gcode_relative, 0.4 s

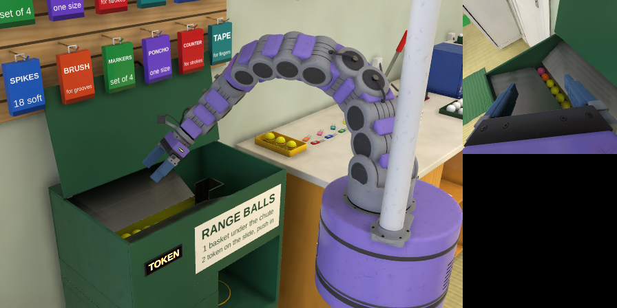R 697 53 1122, 48 56 -67, 75 -66 -1, 94. Base. Camera -182 1231 1850, 42 -81 -42, -89 -46 1

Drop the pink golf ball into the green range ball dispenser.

M2
